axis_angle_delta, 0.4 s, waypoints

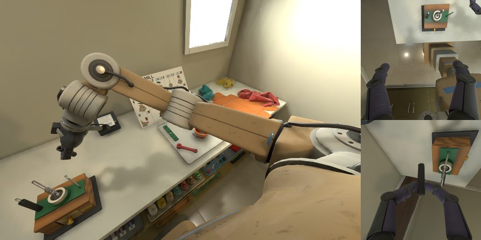R 490 104 259, 39 52 -76, -92 23 -32, 8, tips 0 -12 145, 0 13 146. L 317 300 437, 0 0 -100, 0 -100 0, 126, tips 0 75 146, 0 -74 147. Base. Head -36 42. Camera 88 -47 593, 60 -44 -67, -58 -81 0

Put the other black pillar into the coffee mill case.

right position: -3.6 3.2 -0.4; rotation: 0.37 0.80 -0.47 20.9; gripper: 0.0; thumb: 0.0 2.2 -1.2; index: 0.0 -3.3 -2.0
left position: 0.0 0.0 0.0
base: 0.0 0.0 0.0
